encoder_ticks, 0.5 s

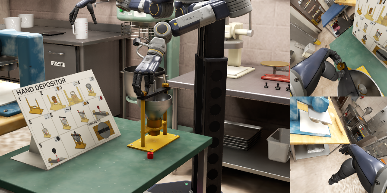R joints 61 96 -62 108 77 -89 45, 482 -238 1198, 0 0 -100, 100 0 0, 96, tips 15 -12 123, 21 106 124, 4 106 125, -13 107 122, -28 104 102. L joints 103 101 -109 114 55 -50 71, 362 498 1008, 0 0 -100, -74 -68 0, 28, tips 16 -24 124, 24 -68 125, 6 -67 124, -10 -41 57, -22 -41 51. Torso joints 643. Base. Camera 765 2041 1419, -25 -93 -26, -97 26 0
2741,3138,1345,3272,2922,1030,2564,96,15,-12,123,21,106,124,4,106,125,-13,107,122,-28,104,102,3224,3194,812,3343,2676,1481,2851,28,16,-24,124,24,-68,125,6,-67,124,-10,-41,57,-22,-41,51,643,0,0,2048

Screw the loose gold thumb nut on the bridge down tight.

2742,3136,1343,3274,2921,1031,2565,96,15,-12,123,21,106,124,4,106,125,-13,107,122,-28,104,102,2996,3122,864,3252,2708,982,3421,33,15,-22,124,24,-70,126,6,-70,125,-10,-41,62,-21,-39,56,644,0,0,2048
